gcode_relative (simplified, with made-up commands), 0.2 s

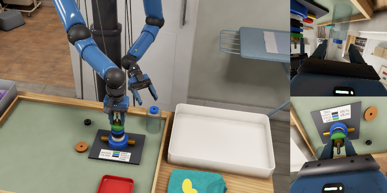R 589 105 158, 0 0 -100, -14 -99 0, 37. L 429 234 142, 84 41 -34, -44 90 0, 68. Base. Camera 1611 207 1134, -77 1 -64, 0 100 1

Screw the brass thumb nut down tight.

T1 G91 G1 X0.0 Y0.0 Z0.0 A0.0 B0.0 C0.0 S0.0
